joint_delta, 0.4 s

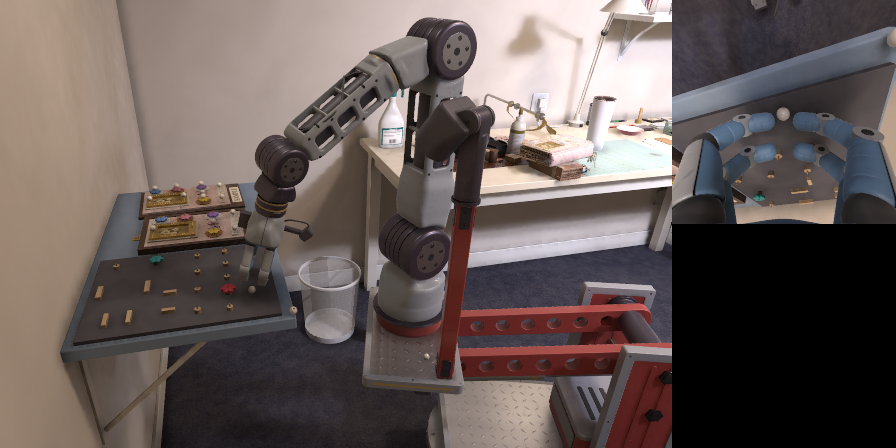R joints -34 -8 132 -10 44 -54, 640 183 843, 26 3 -97, -8 100 1, 18, tips 19 -16 131, 18 17 131, -18 17 130, -18 -17 131. Torso joints 153. Base. Camera 387 1019 1382, 9 -89 -44, -99 -11 0

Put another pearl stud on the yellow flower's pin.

R500506508497485504499t500500500i500500499m500500500r500500500 B500500500
